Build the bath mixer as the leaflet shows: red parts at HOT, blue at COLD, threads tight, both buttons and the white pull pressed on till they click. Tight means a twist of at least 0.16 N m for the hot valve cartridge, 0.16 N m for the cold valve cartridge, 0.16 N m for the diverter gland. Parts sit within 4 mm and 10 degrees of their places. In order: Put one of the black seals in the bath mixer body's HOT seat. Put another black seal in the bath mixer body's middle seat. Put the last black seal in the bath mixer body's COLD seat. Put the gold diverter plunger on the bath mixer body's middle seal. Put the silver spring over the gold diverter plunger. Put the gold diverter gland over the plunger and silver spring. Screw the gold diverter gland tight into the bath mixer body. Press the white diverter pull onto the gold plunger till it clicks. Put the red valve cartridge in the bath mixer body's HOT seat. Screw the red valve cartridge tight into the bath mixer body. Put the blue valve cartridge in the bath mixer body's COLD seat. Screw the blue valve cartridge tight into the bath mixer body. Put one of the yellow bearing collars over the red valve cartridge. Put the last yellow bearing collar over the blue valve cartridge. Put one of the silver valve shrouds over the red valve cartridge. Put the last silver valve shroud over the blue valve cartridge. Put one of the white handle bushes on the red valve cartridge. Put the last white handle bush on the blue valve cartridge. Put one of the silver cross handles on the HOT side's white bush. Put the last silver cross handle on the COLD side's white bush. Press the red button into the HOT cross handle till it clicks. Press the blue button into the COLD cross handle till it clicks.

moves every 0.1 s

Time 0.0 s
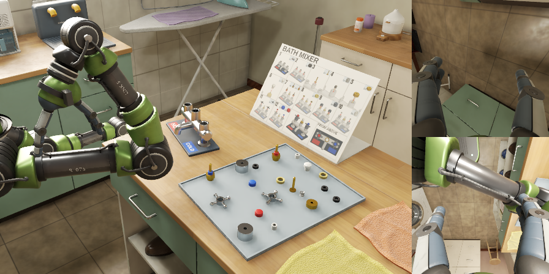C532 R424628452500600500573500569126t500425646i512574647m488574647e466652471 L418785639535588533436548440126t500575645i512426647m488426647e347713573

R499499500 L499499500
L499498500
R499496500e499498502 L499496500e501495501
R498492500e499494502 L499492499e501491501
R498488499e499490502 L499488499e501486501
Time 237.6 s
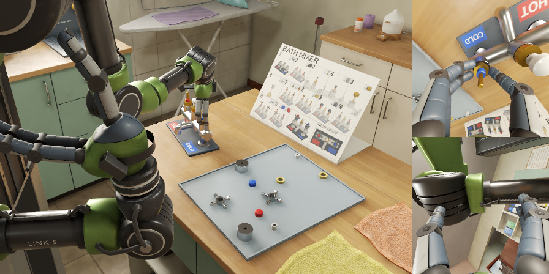C532 R454552355428431495431572494126t500425646i512574647m488574647e397595350 L500675557500600496503504600025t500523646i512483646m488480647e449615472

L499500500501429501500t500505500i500493501
L499499501501426501500t500504500
L499499500500425501500t500501500i500497500
L500498500500424501500t500499500
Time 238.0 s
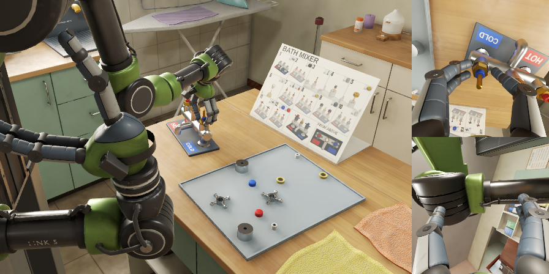C532 R454552355428431495431572494126t500425646i512574647m488574647e397595350 L500675557503600498427503568035t500528646i512476647m488475647e456613480

L500498499499426501500t500498500
L499498499499444501500
L499499499499469501500
hold
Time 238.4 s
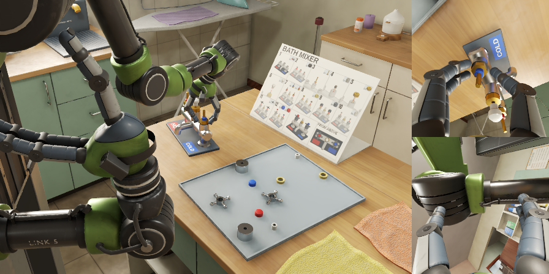C532 R455552355428431495431572494126t500425646i512574647m488574647e397595350 L500675557503600500400503505034t500526646i512475646m488475647e463610489

hold
hold
Lt500497500i500502500m500503500
L499499499500502500500t500489500i500510500m500506500
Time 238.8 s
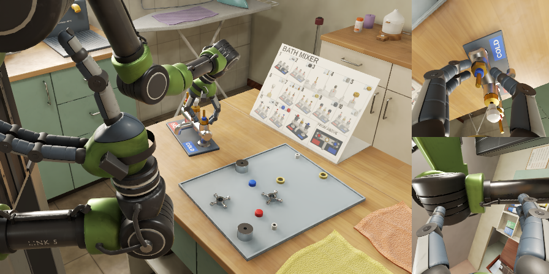C532 R454552355428431495431572494126t500425646i512574647m488574647e397595350 L500675557502600500400502504033t500526646i512476646m488476647e463610490

L499499499500504500500t500495500
L499499499500506500500t500495500i500505500m500506500
L500499499500510500500t500500499i500500499m500506500
L500500499500517500500t500494498i500504499m500503499
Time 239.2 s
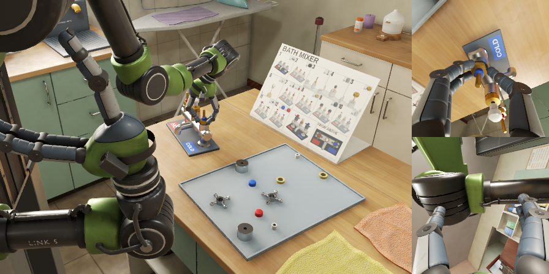C532 R454552355428431495431572494126t500425646i512574647m488574647e397595350 L500675557502600499401502510022t500521646i512482647m488481647e463610489

L500500499500535499500t500486495i500510497m500508497
L500500499500555499500t500483494i500512496m500509496
L500499499500569499500t500482493i500512496m500510496
L500499499501574500500t500481492i500513495m500511495
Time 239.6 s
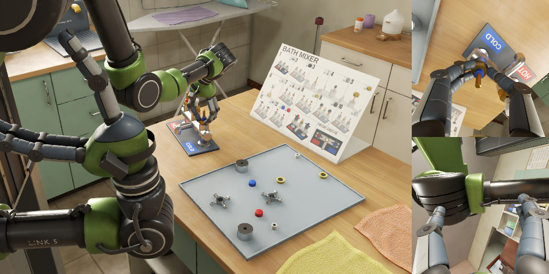C532 R454552355428431495431572494126t500425646i512574647m488574647e397595350 L500675558503600497419504559019t500519645i512484646m488482646e458613482

L500499499501575500500t500480492i500514495m500513495
L500499498501575499500
L500499498501573499500
L500499497501569499500i500513495
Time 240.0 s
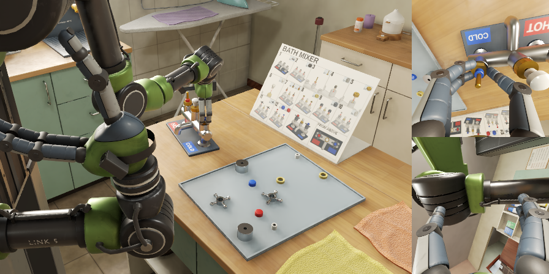C532 R454552355428431495431572494126t500425646i512574647m488574647e397595350 L500675558500600496494504600018t500519645i512485646m488483646e450615474

L500498497502551499500
L500498497501529499500
hold
L499498497500503499500
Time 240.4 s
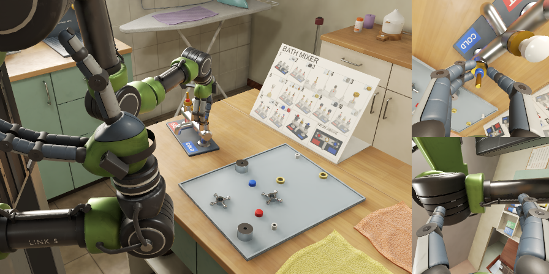C532 R454552355428431495431572494126t500425646i512574647m488574647e397595350 L501675558498600498538503592018t500519645i512485646m488483646e447615471

hold
hold
L499499498500500500500
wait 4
L499498497499498500500t500490497i500506498m500506498
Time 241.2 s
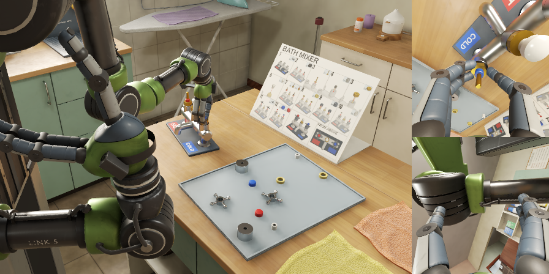C532 R454552355428431495431572494126t500425646i512574647m488574647e397595350 L500675558498600498539502592018t500519645i512485646m488483646e447615471

L499498497499496499500t500501500i500501500m500501500
L500498497499489499500t500501500i500498500m500498500
L500498497500481499500t500502500i500497500m500497500
L500499498500464500500t500502500i500496500m500496500
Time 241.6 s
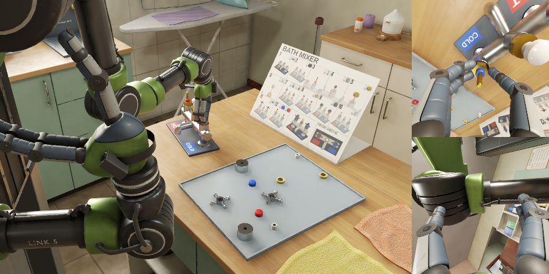C532 R454552355428431495431572494126t500425646i512574647m488574647e397595350 L500675558500600497529503596023t500523646i512483646m488481646e447615471

L499499498500448501500t500504499i500493500m500495500
L499499499500435501500t500504499i500494500m500496500
L500499500500429501500i500495500m500497500
L500499501500426501500t500501500m500498500
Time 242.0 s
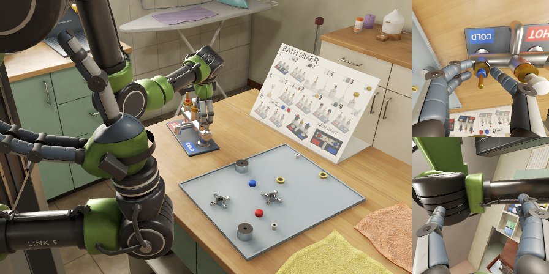C532 R454552355428431495431572494126t500425646i512574647m488574647e397595350 L500675557502600497463504593033t500527645i512476646m488476646e452615475

L500499501500425501500t500499500
L499499500500424501500
L499499499500426501500
L499498499499445501500
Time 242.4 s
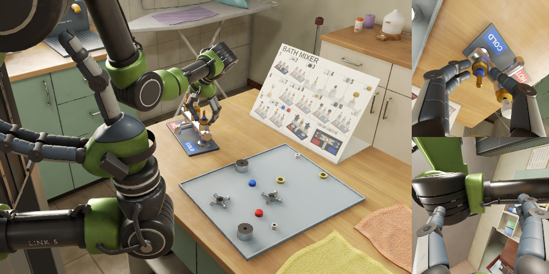C532 R454552355428431495431572494126t500425646i512574647m488574647e397595350 L500675557504600500405504530034t500526645i512475646m488475646e460611486

L499498499499469501500
hold
hold
hold
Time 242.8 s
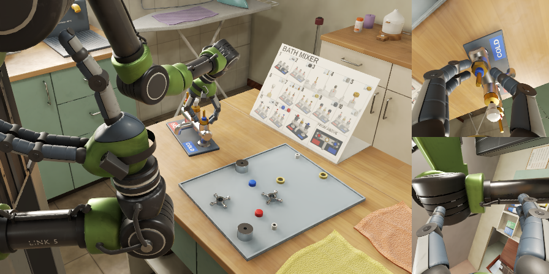C532 R454552355428431495431572494126t500425646i512574647m488574647e397595350 L500675558503600500400503503034t500526645i512475646m488475646e463610490

L499499499499501500500t500499500i500502500m500502500
L499499499500502500500t500490500i500510500m500510500
L499500499500504500500t500498500i500502500m500502500
L500500499500506500500t500489497i500508498m500509498
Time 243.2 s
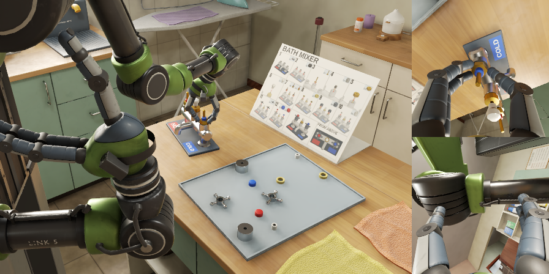C532 R454552355428431495431572494126t500425646i512574647m488574647e397595350 L500675557503600500400503505023t500521645i512480647m488480647e463610489

L500499499500510500500t500501500i500505500m500501500
L500499499500517500500i500504500m500499500
L500499499500535499500t500493498i500504498m500505498
L499500499500555499500t500483494i500511496m500512496
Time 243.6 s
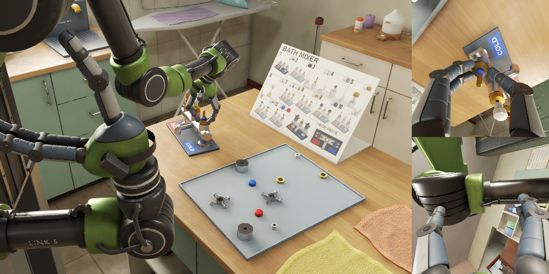C532 R454552355428431495431572494126t500425646i512574647m488574647e397595350 L501675558503600499403503525022t500521645i512482647m488481646e462611487

L499499499500568500500t500482492i500512495m500514495
L499499499501574500500t500481491i500514494m500514495
L499499498501575500500t500480490i500517493m500515494
L499498498501575499500t500479490m500516494
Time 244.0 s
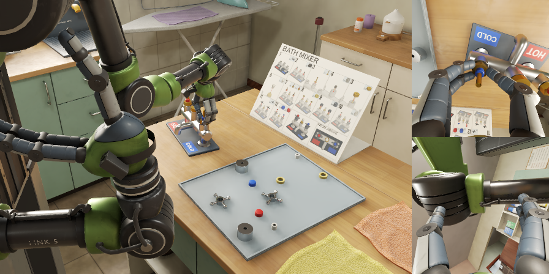C532 R454552355428431495431572494126t500425646i512574647m488574647e397595350 L500675558501600496452504588018t500518644i512483646m488483645e454614478

L499498498501572499500
L499498498501568499500
L499498498502551499500
L499498498502530499500
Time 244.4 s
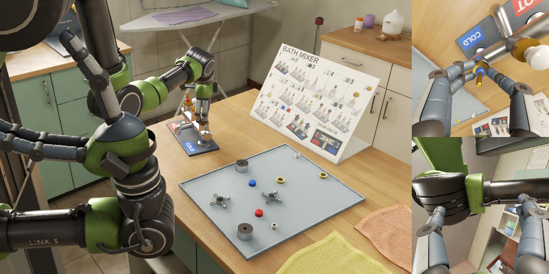C532 R455552355428431495431572494126t500425646i512574647m488574647e397595350 L501675558498600496529504596017t500518644i512483646m488484645e448615472

hold
L498498499500504499500
hold
Li500517493m500513495
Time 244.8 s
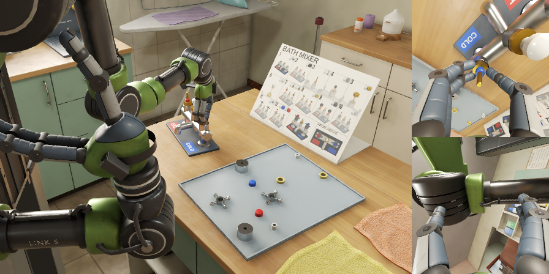C532 R455552355428431495431572494126t500425646i512574647m488574647e397595350 L501675558499600497538503592017t500518644i512483646m488485645e447615471

Lt500479491i500517494m500512495
Lt500487496i500512496m500508498
Lt500501503i500493504m500490505
Lt500534507i500466505m500467506
Lt500548504i500451502m500449502
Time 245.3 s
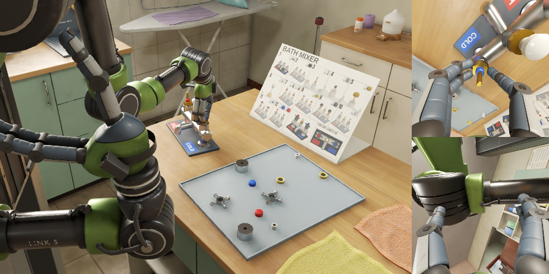C532 R455552355428431495431572494126t500425646i512574647m488574647e397595350 L501675558499600497539503592037t500526648i512472650m488473650e447615471

Lt500545499i500456497m500461499
Lt500527495i500474495m500475496
Lt500513495i500488496m500486496
Lt500506497m500491497
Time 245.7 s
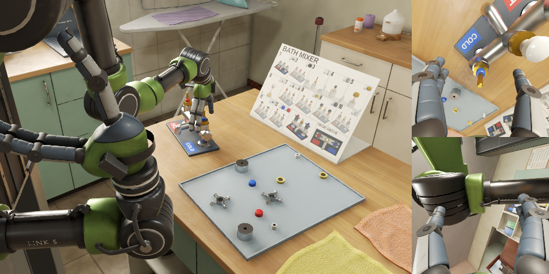C532 R454552355428431495431572494126t500425646i512574647m488574647e397595350 L500675558499600497539503592125t500572647i512428647m488431649e447615471

L500499499t500501499i500500499m500497498
L500493499t500491500i500509500m500508499
L500484499t500488500i500512500m500511500
L503471496t500489500i500511500m500511500
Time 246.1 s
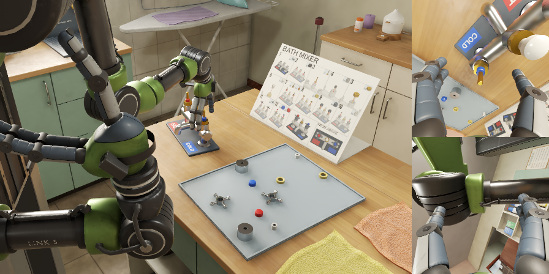C532 R454552355428431495431572494126t500425646i512574647m488574647e397595350 L500673558499600497539503592113t500566646i512436647m488435647e447615471

L508460492t500490499i500510499m500511499
L519463481t500489500i500511500m500510500
L532477470t500489500i500511500m500511500
L543495460500500500500t500488499i500512498m500512498
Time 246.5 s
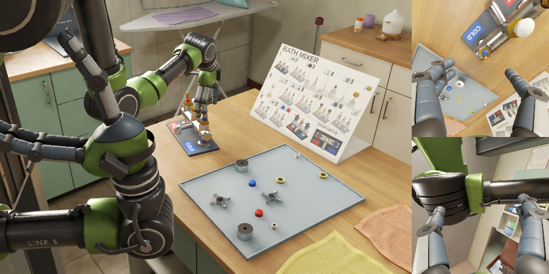C532 R454552355428431495431572494126t500425646i512574647m488574647e397595350 L506661553499600498539503592087t500553646i512449647m488448647e447615470

L548507456t500489495i500512494m500511495
L549512455t500488489i500513488m500512488
L548514455500500499500t500487485i500512486m500513486
L548515456t500488489i500511490m500511490
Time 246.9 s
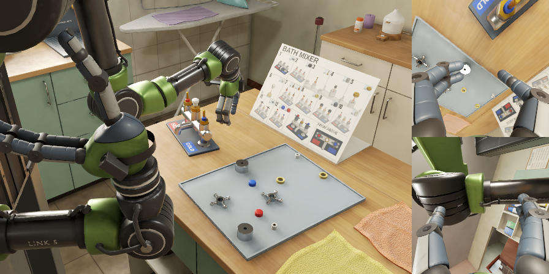C532 R454552355428431495431572494126t500425646i512574647m488574647e397595350 L523665538499600498539502592053t500536635i512466635m488466636e449615469

L548515456501500499500t500490494i500509495m500509495
L549514456t500499499i500500499m500500499
L548514455t500498499i500501499m500502499
L548514455t500496498i500502499m500503499
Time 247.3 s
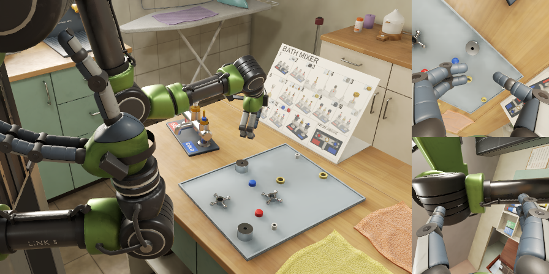C532 R454552355428431495431572494126t500425646i512574647m488574647e397595350 L539670523499600499539501592040t500529630i512472631m488472631e455615470

L548515455t500491496i500506498m500507498
L545518459500500499500t500489495i500508497m500508497
L540524463t500501502i500500501m500500501
L528528473t500505503i500498502
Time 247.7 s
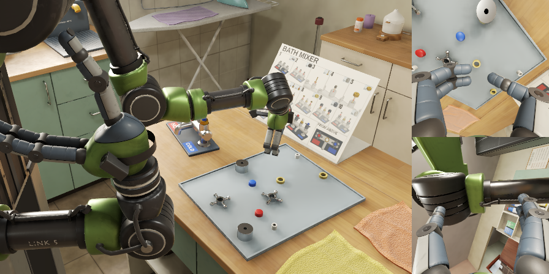C532 R455552355428431495431572494126t500425646i512574647m488574647e397595350 L555676509499600500539501592025t500520626i512478628m488478629e466613471

L516529484
L505522494
L500513499
hold
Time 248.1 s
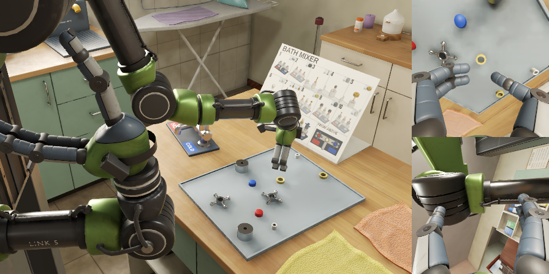C532 R455552355428431495431572494126t500425646i512574647m488574647e397595350 L560685505500600499539501592033t500526629i512475631m488475631e470611471

hold
hold
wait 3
L498499500
hold
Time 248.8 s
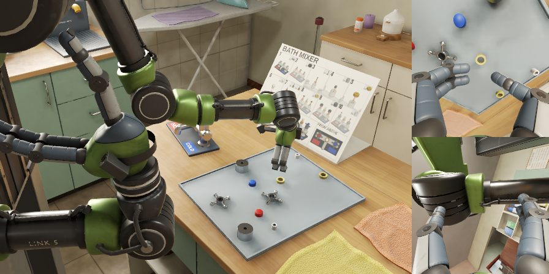C532 R455552355428431495431572494126t500425646i512574647m488574647e397595350 L560685505500600499539501592033t500526629i512475631m488475631e470611471

hold
hold
L499505500
L500512500
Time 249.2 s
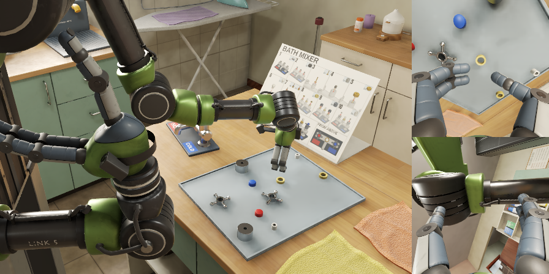C532 R455552355428431495431572494126t500425646i512574647m488574647e397595350 L559686505500600499539501592033t500526629i512475631m488475631e470611471

L500523501
L500530501
L499532501
L499530500
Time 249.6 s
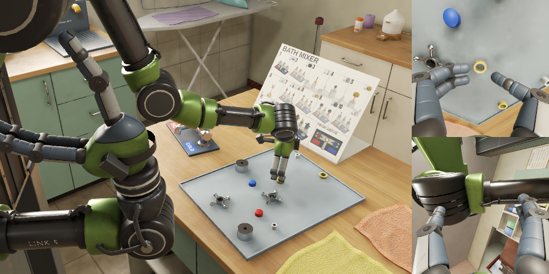C532 R455552355428431495431572494126t500425646i512574647m488574647e397595350 L559696505499600499539501592033t500526629i512475631m488475631e473610471

L499523500
L499516500
hold
L499503499
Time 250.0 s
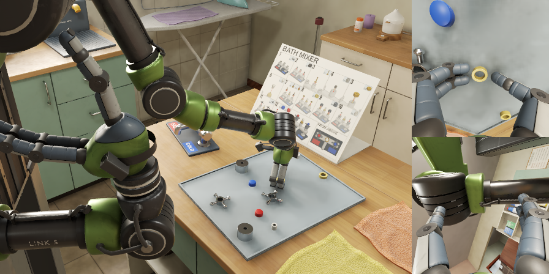C532 R455552355428431495431572494126t500425646i512574647m488574647e397595350 L560701505500600499539501592033t500526629i512475631m488475631e476609472

hold
hold
L499500500
Lt500496501i500504500m500505500
Li500505500
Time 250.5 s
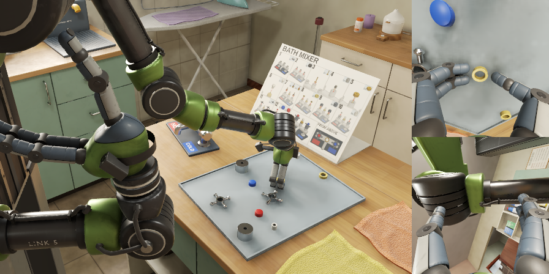C532 R454552355428431495431572494126t500425646i512574647m488574647e397595350 L560701505500600500539500592032t500525629i512476631m488476631e476609472

Lt500495500i500505500m500505499
Lt500495500i500505500m500505500
Lt500495500i500505500m500505500
Lt500495500i500505500m500505500
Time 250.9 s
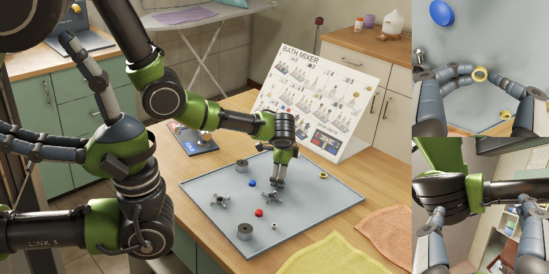C532 R455552355428431495431572494126t500425646i512574647m488574647e397595350 L560701505500600500539500592020t500519629i512482631m488482631e476609472

Lt500501500i500502500m500500499
Lt500498499i500501499m500502499
Lt500496498i500502498m500503498
L499498500i500503498
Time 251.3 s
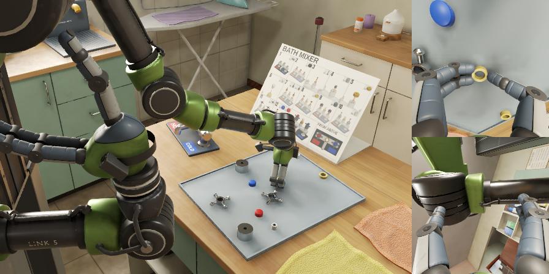C532 R455552355428431495431572494126t500425646i512574647m488574647e397595350 L560701505500600499539501592019t500519629i512483631m488483631e476609472

L499495500m500504499
L500488500t500496498
L499479501
L494467506
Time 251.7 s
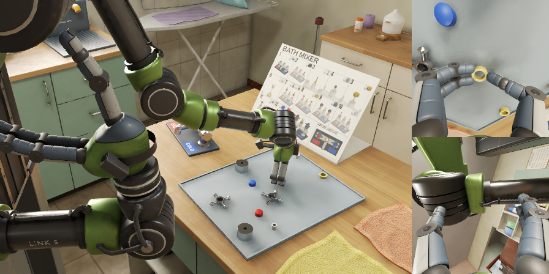C532 R455552355428431495431572494126t500425646i512574647m488574647e397595350 L560698505500600499539501592018t500518629i512483630m488483631e475610472

L487459513500499500500
L482462520501493500500
L478472524500487500500
L471479532500481500500
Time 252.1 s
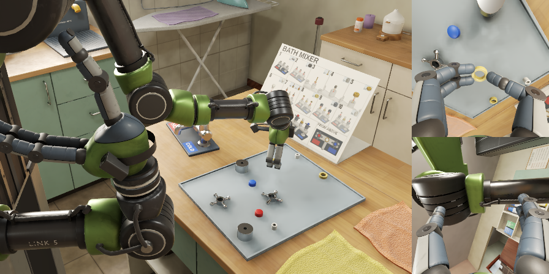C532 R454552355428431495431572494126t500425646i512574647m488574647e397595350 L555686511500600500533500595018t500518629i512483630m488483631e468612471

L465481540500479500500
L460480547500478501500
L458480549500478501500
L458479549500477501500
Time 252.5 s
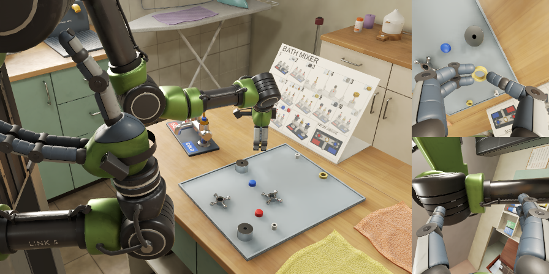C532 R455552355428431495431572494126t500425646i512574647m488574647e397595350 L542679526500600499508501600018t500518629i512483630m488483631e463613473

L458480548501477501500
L458479548501477501500
L458479548501478501500
L458479548500478500500
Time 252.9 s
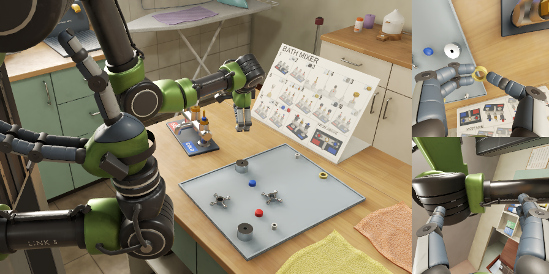C532 R454552355428431495431572494126t500425646i512574647m488574647e397595350 L528672542500600500481501598018t500518629i512483630m488483631e460613476

L458480548500478500500
L458480548500477501500
L459480549501477501500
L459479549501477501500
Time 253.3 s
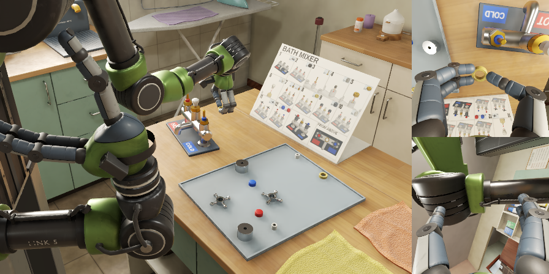C532 R454552355428431495431572494126t500425646i512574647m488574647e397595350 L514666559501600499456501590018t500518629i512483630m488483631e461612482

L458479548501478501500t500498500m500503498
L458479548500478501500m500504498
L458479548500478501500
L459479548500478500500t500497499i500502499m500503498
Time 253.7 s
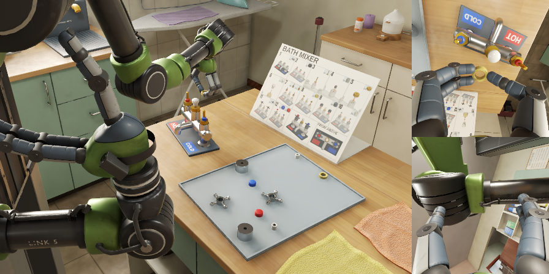C532 R454552355428431495431572494126t500425646i512574647m488574647e397595350 L500659576500600499434501575018t500519629i512483630m488483631e462609492

L460481546501478500500
L465490539501481500500
L472501530501485501500
L483513517500491501500
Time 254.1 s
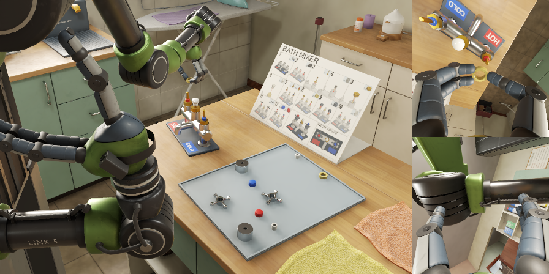C532 R454552355428431495431572494126t500425646i512574647m488574647e397595350 L487655590501600500418501557018t500519629i512483630m488483630e462605503

L492519508
L497516502
L499509500
hold
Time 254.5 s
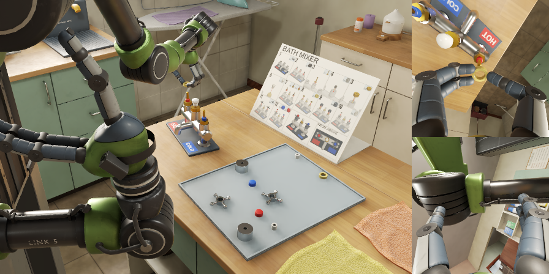C532 R454552355428431495431572494126t500425646i512574647m488574647e397595350 L485661592500600499416500554018t500519629i512483630m488483630e463604505

hold
hold
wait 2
L500499498
hold
